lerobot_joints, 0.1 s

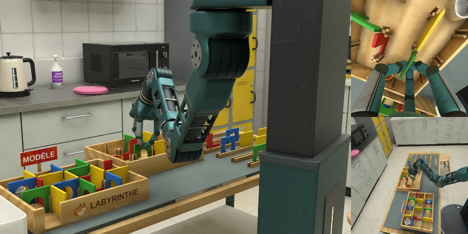R joints 38 35 99 15 -93 164, 507 -289 90, 6 -1 -100, -96 27 -6, 2, tips 0 -14 152, 6 3 152, -6 4 150. Torso joints 586. Base. Camera -377 865 486, 54 -82 -20, -83 -55 0
{"j1.pos": 37.7, "j2.pos": 34.8, "j3.pos": 99.1, "j4.pos": 15.2, "j5.pos": -92.7, "j6.pos": 164.4, "grip.pos": 1, "thumb_x.pos": 0.0, "thumb_y.pos": -13.6, "thumb_z.pos": 152.1, "index_x.pos": 5.6, "index_y.pos": 3.2, "index_z.pos": 151.6, "middle_x.pos": -6.3, "middle_y.pos": 3.6, "middle_z.pos": 150.0, "t1.pos": 586.2, "forward.pos": 0.0, "left.pos": 0.0, "turn_left.pos": 0.0}

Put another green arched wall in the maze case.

{"j1.pos": 37.7, "j2.pos": 34.3, "j3.pos": 98.9, "j4.pos": 15.1, "j5.pos": -92.0, "j6.pos": 164.2, "grip.pos": 1, "thumb_x.pos": 0.0, "thumb_y.pos": 3.3, "thumb_z.pos": 142.3, "index_x.pos": -11.4, "index_y.pos": -4.8, "index_z.pos": 140.6, "middle_x.pos": 9.4, "middle_y.pos": -5.5, "middle_z.pos": 139.1, "t1.pos": 586.2, "forward.pos": 0.0, "left.pos": 0.0, "turn_left.pos": 0.0}
